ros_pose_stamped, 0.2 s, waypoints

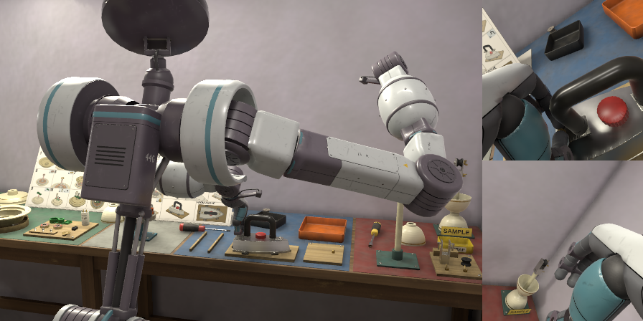R 763 -561 485, 34 -17 -93, 83 -41 38, 46, tips 22 25 153, 34 91 155, 9 91 154. L 622 -8 63, 0 2 -100, -97 -23 0, 0, tips 24 -44 133, 27 -69 136, 9 -54 90. Base. Camera -988 -625 677, 92 35 -20, 35 -93 0
right_pose: {position: {x: 0.7627, y: -0.5611, z: 0.4846}, orientation: {x: 0.832, y: 0.520, z: 0.100, w: 0.163}}
right_gripper: {position: 0.0462}
right_thumb: {thumb_x: 0.0218, thumb_y: 0.0245, thumb_z: 0.1528}
right_index: {index_x: 0.0340, index_y: 0.0912, index_z: 0.1547}
right_middle: {middle_x: 0.0092, middle_y: 0.0911, middle_z: 0.1541}
left_pose: {position: {x: 0.6221, y: -0.0076, z: 0.0628}, orientation: {x: -0.785, y: 0.619, z: 0.007, w: 0.005}}
left_gripper: {position: 0.0000}
left_thumb: {thumb_x: 0.0240, thumb_y: -0.0441, thumb_z: 0.1330}
left_index: {index_x: 0.0272, index_y: -0.0694, index_z: 0.1356}
left_middle: {middle_x: 0.0087, middle_y: -0.0539, middle_z: 0.0896}
base: {forward: 0.0000, left: 0.0000, turn_left: 0.000}

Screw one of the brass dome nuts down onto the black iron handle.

right_pose: {position: {x: 0.7632, y: -0.5610, z: 0.4841}, orientation: {x: 0.833, y: 0.520, z: 0.099, w: 0.163}}
right_gripper: {position: 0.0461}
right_thumb: {thumb_x: 0.0217, thumb_y: 0.0248, thumb_z: 0.1528}
right_index: {index_x: 0.0340, index_y: 0.0914, index_z: 0.1541}
right_middle: {middle_x: 0.0092, middle_y: 0.0912, middle_z: 0.1541}
left_pose: {position: {x: 0.6250, y: -0.0066, z: 0.0629}, orientation: {x: -0.615, y: 0.788, z: 0.007, w: 0.001}}
left_thumb: {thumb_x: 0.0260, thumb_y: -0.0611, thumb_z: 0.1249}
left_index: {index_x: 0.0303, index_y: -0.0539, index_z: 0.1261}
left_middle: {middle_x: 0.0087, middle_y: -0.0539, middle_z: 0.0857}
base: {forward: -0.0001, left: 0.0000, turn_left: 0.000}
